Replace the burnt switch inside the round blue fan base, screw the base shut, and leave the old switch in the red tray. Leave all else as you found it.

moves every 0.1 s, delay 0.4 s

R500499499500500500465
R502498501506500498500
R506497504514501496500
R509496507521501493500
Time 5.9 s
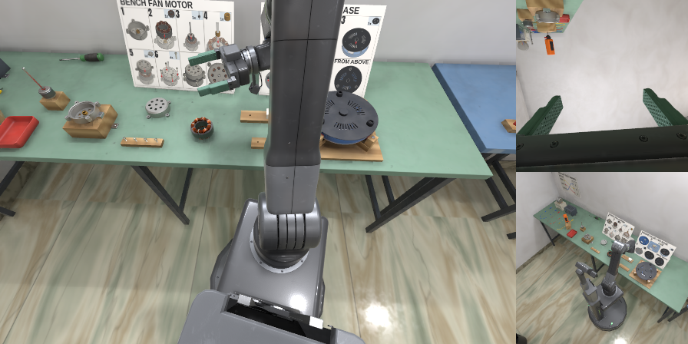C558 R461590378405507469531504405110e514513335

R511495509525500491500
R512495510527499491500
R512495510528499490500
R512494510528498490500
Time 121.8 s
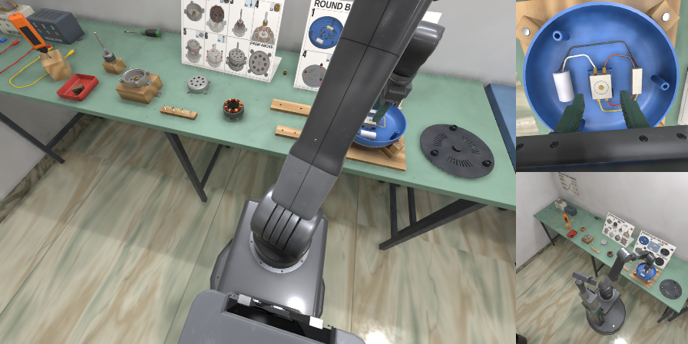C558 R599630385500600500529500596048e544517333

R549499485
R549499485
R548500486
R548500486
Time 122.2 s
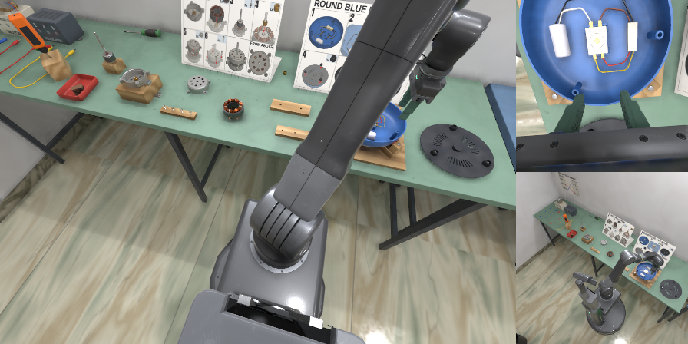C558 R616625379500600500529500596048e552519332

R548499485
R549499485
R548500485
R542509487
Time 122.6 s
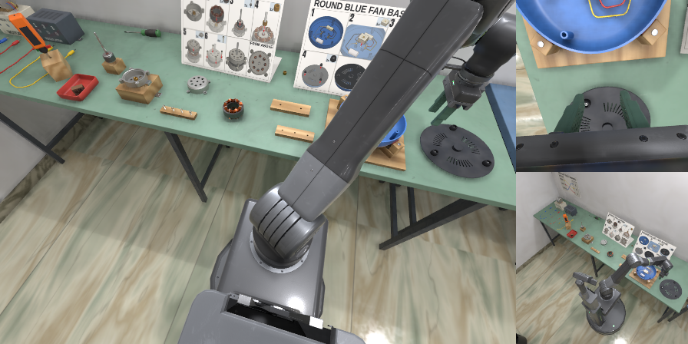C558 R638625373500600500529500596048e564526333

R532522490
R519529494
R507526497
R500517499
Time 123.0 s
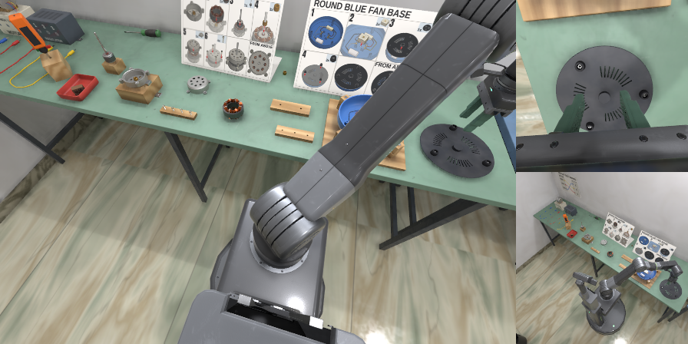C558 R659625366499600500529500596048e578536333

R499507500
hold
hold
hold
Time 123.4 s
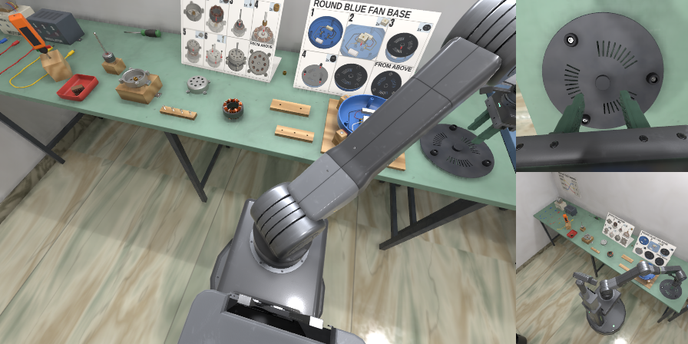C558 R669637363500600500529500596048e587545334

hold
hold
R497499500
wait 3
R500509499
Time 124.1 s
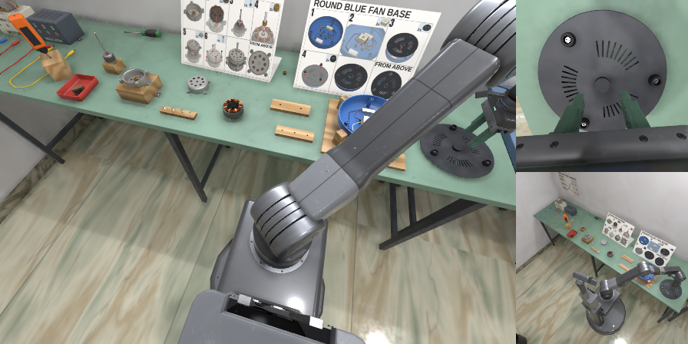C558 R669638363500600500529500596048e587545334

R501518500500499500500
R501521500
R500517500
R499513499
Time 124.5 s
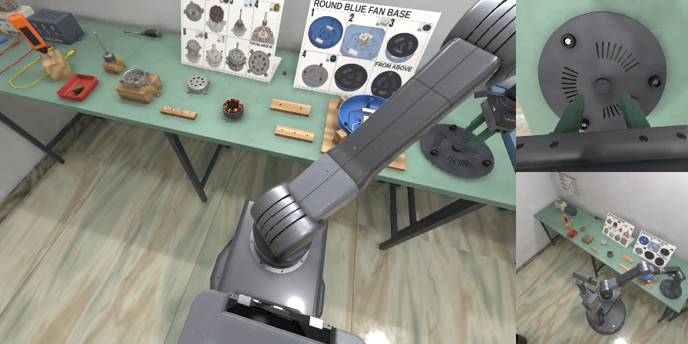C558 R669638364500600500529500596048e587545334

R499509499
R499506499
R499505499
R499504499
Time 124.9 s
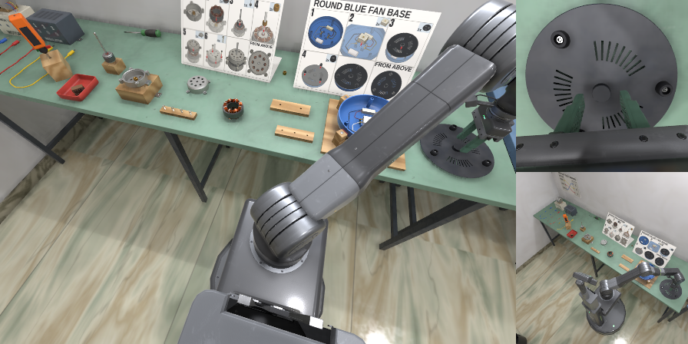C558 R669647364500600500529500596048e589549336

R499503499
hold
hold
hold
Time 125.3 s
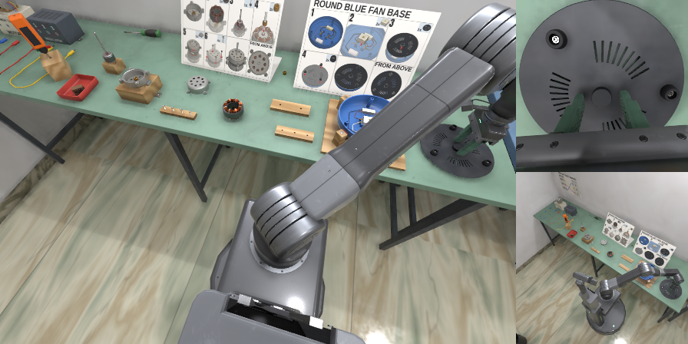C558 R669650364500600500528500596048e590550336

R499499500500500500460
R499499500500500500460
R499499500500500500460
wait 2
R498499499500500500469
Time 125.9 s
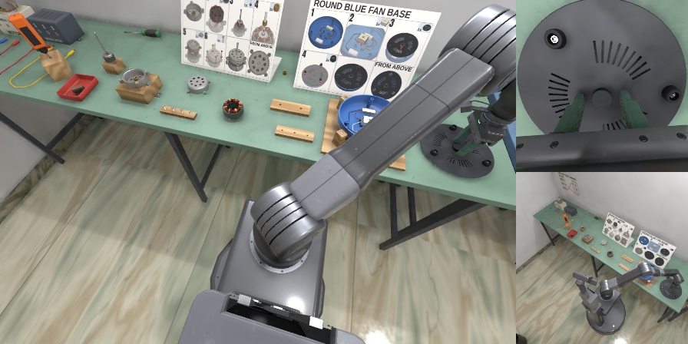C558 R669651364500600500529500596048e591551336

hold
hold
R499496500
R499490500
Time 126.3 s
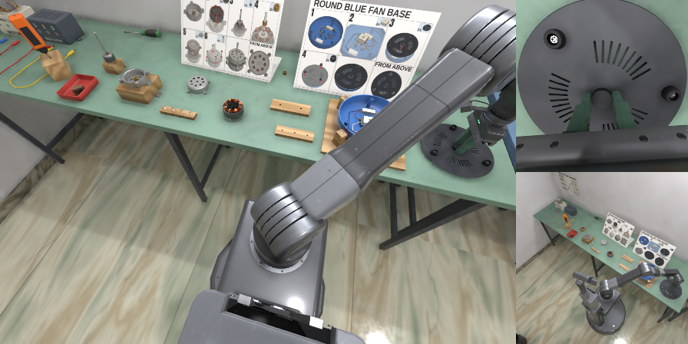C558 R669651364500600500529500596027e591551336

R499479500500500499500
R498468500
R499459500
R499456499
R494457500
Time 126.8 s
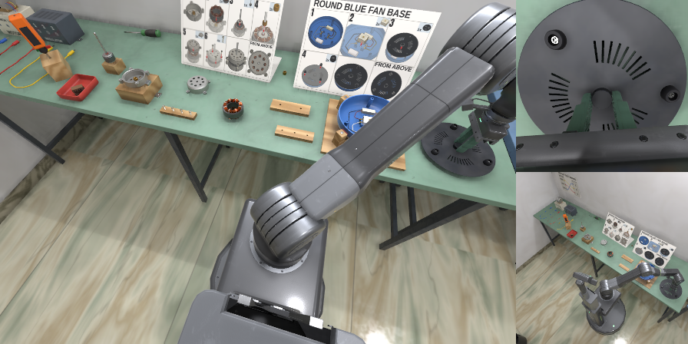C558 R669648364500600500529500596027e590550336

R484461503
R472470507
R461484510
R454495512
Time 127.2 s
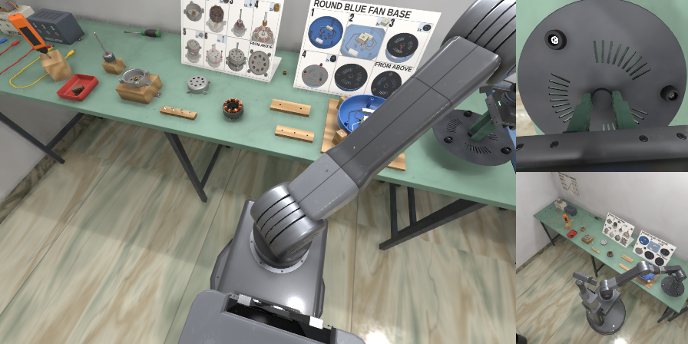C558 R669632364500600500529500596027e586544334

R452498512
R452499512
R452499512
R452499512
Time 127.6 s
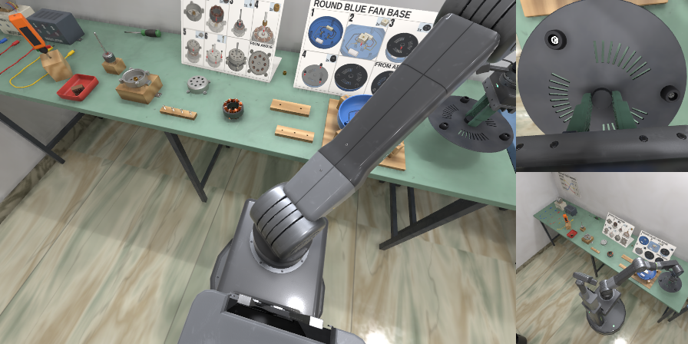C558 R656622368501600500529500596027e577534333

R452498512
R452498512
R452499512
R452499512
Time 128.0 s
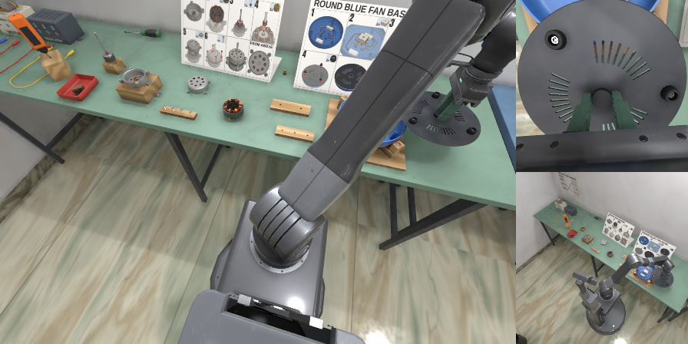C558 R636622374501600500529500596027e563525332

R453499512
R456501511
R461505509
R472510506
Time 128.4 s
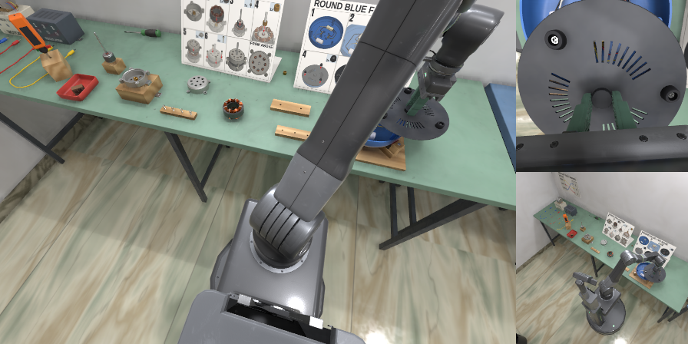C558 R615622380501600500529500596027e551519331

R486515503
R496514500
hold
hold
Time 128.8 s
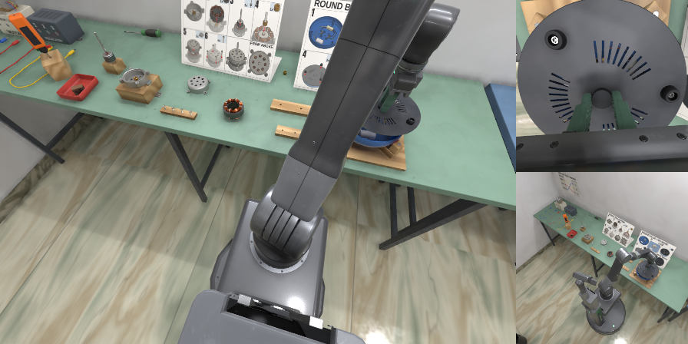C558 R598624385501600500529500596027e542515331

hold
hold
hold
R500501499
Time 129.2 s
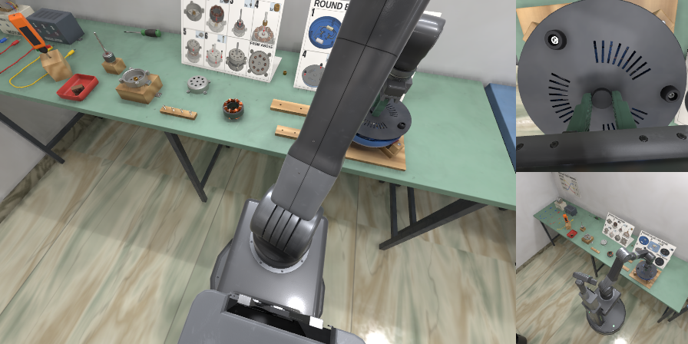C558 R596629385500600499529500596027e542516333

R501504499500500501500
R501505499
R500504499
R499504499
R499504499
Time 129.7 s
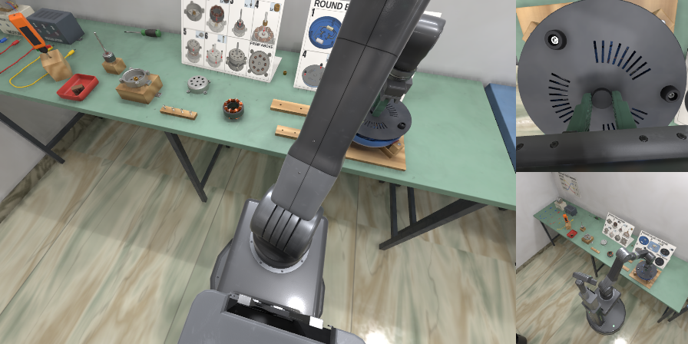C558 R596629385500600500528500596027e542516333

R499504499
R499504499
hold
hold
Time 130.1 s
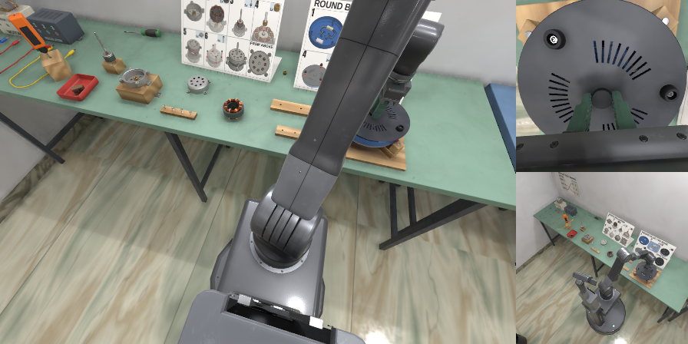C558 R597632385499600500529501596027e543517334

R499501499500500500540
R499501499500500500540
R499501499500500500540
R499501499500500500540
R499500499500500500540
R500499499501500500525
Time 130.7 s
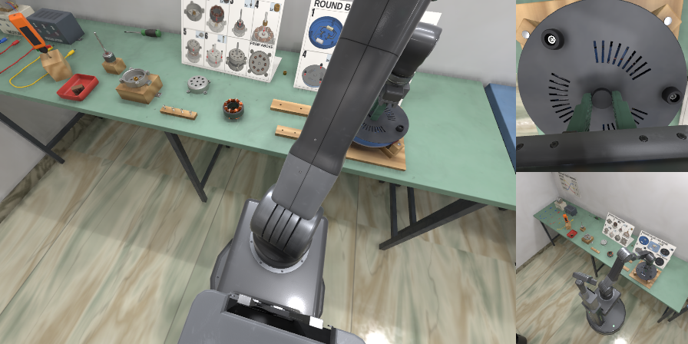C558 R597633385499600500529501596027e544518335

hold
R499499499500500500500
hold
R499499499
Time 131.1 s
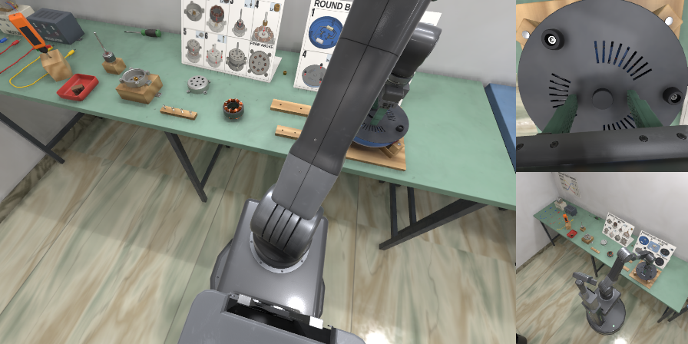C558 R597633385499600500529501596067e544518335

R500497499
R500485499
R499471500
R497459500
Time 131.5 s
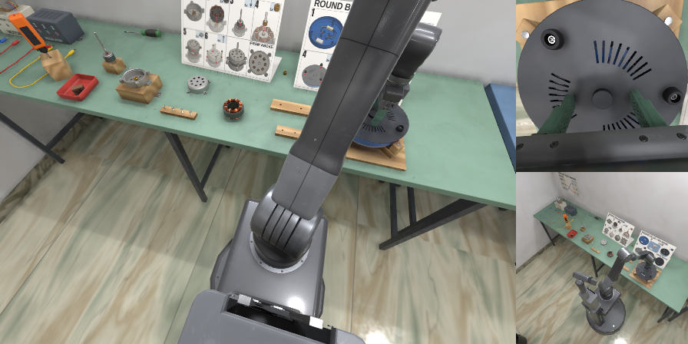C558 R597633385499600500529500596075e544518335

R495453501501501500500
R485454503502503501500
R472458505504505501500
R460467508506508502500
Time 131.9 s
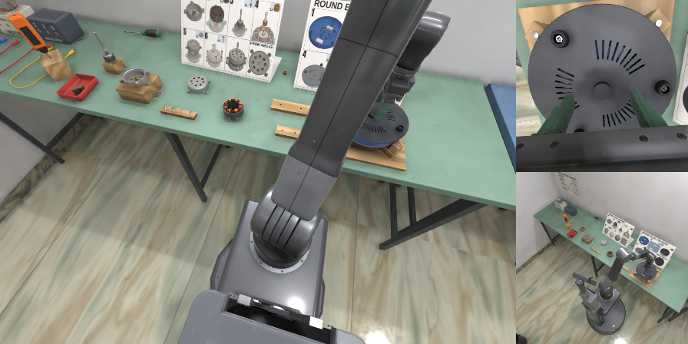C558 R597625385499600500529500596075e542516332

R451476509508510503500
R448480510508510503500
R447481510508510503500
R447482510509510504500
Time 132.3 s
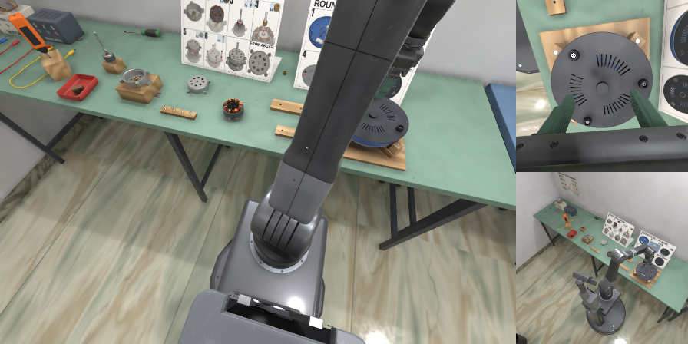C558 R586605388498600506536495593075e531509320

R446482510509510504500
R446481510508510504500
R447481511508510505500
R447482511508510506500
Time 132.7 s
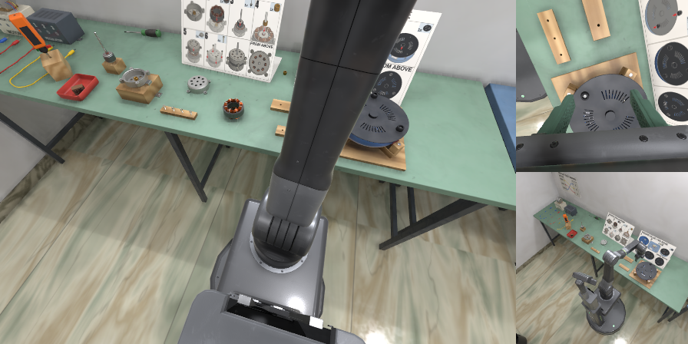C558 R566597393497598517548487586075e523506311

R447482511508509506500
R447482511509509506500
R447481511509509506500
R447481511508509506500
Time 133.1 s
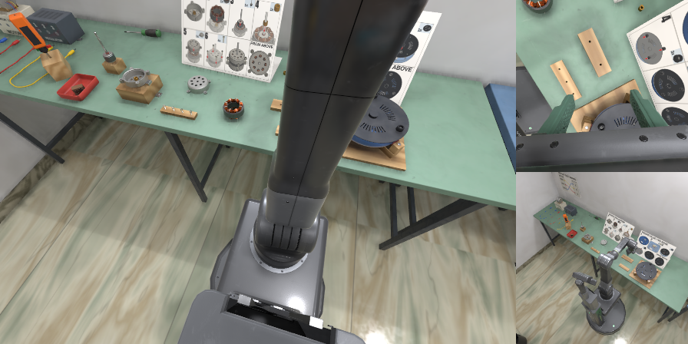C558 R543589398495595530562480576075e516504299

R448481511508509507500
R448482511508509507500
R451483510508508507500
R460486508506506506500
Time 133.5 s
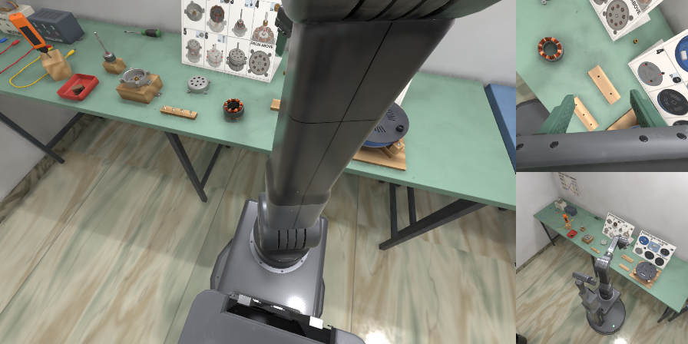C558 R520581403493590543573476563075e515504290

R472490506504504505500
R485495504503502503500
hold
R500499500
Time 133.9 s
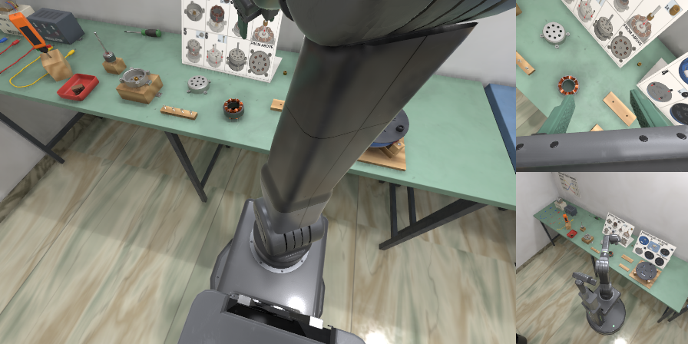C558 R497573408491584554584477550075e516504287

R501499500500500500500
hold
hold
B500504500
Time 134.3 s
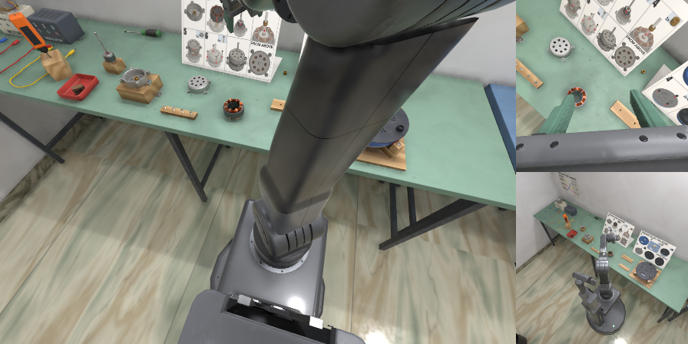C558 R493572409490582556585478547075e516504287

B500510500
B500517500
B500524500
B501531500
B501537500
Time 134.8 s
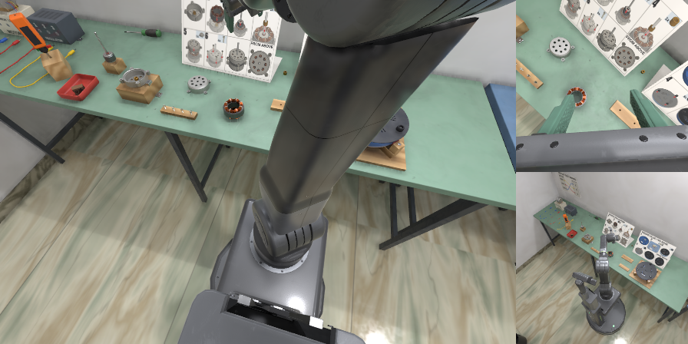C558 R493572409490582556585478547075e516504287

B501543500
B500548500
B500553500
B501558500
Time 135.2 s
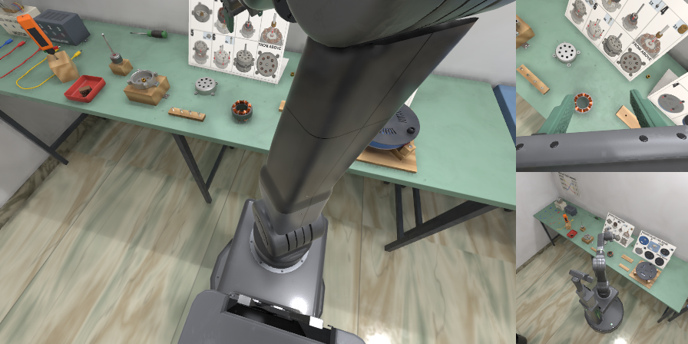C558 R493572409490582556585478547075e516504288

B501562500
B501566500
B501569500
B501571500
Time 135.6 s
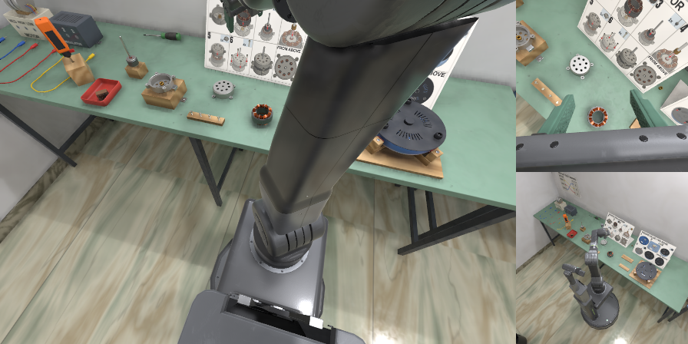C558 R493572409490582556585478547075e516504287

B501572500
B501572500
R500500500 B501572500
B501572500
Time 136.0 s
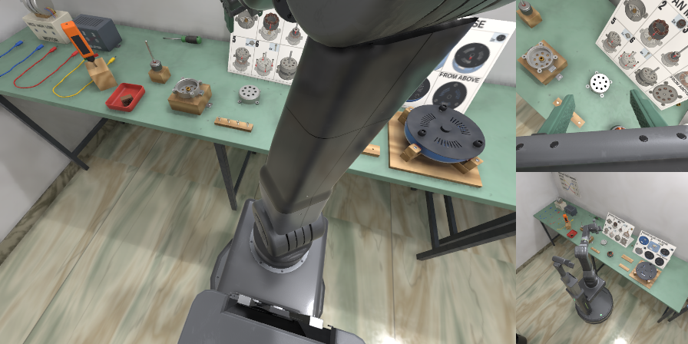C558 R493572409490582556585478547075e513504289

B501571500
B501569500
B501566499
B501563499
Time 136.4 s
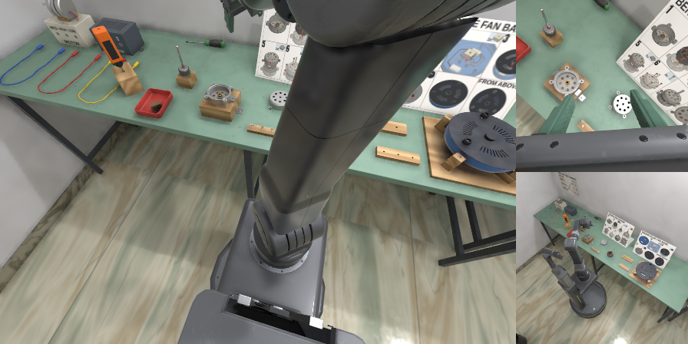C558 R493572409490582556585478547075e516504287

B501559500
B500555500
B500550500
B501544500
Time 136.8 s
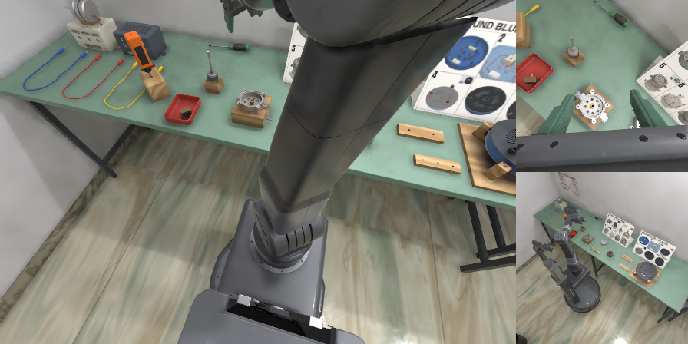C558 R493572409490582556585478547075e513504288

B501538500
B500532500
B500525500
B500518500
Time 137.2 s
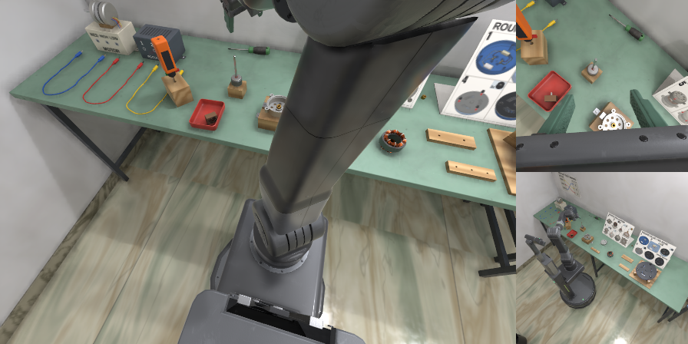C558 R494572409490582556585478547075e517504287

B500511500
hold
hold
hold
